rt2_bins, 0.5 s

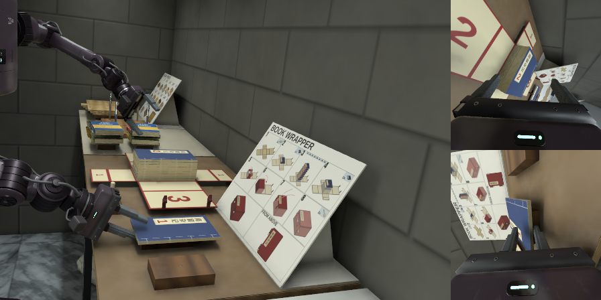R 552 -290 37, 87 26 -42, -41 -12 -91, 32. L 498 280 179, 68 -46 -57, 48 -32 82, 110. Base. Camera 650 -1186 457, 9 97 -24, 99 -6 11

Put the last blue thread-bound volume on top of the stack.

0 126 127 145 138 95 127 205 128 128 128 128 128 128 0 128 128 128
